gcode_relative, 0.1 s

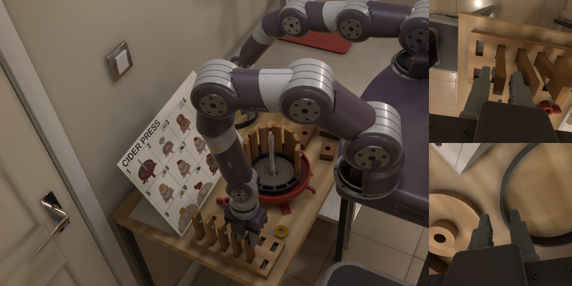R 569 -197 58, 0 1 -100, 91 -42 0, 25. L 311 276 129, 0 0 -100, 100 0 0, 28. Base. Camera -87 859 1219, 43 -55 -72, -85 -51 -12

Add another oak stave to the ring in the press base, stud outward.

T2 G91 G1 X-0.3 Y0.2 Z-0.6 A0.0 B0.0 C0.0 S0.0
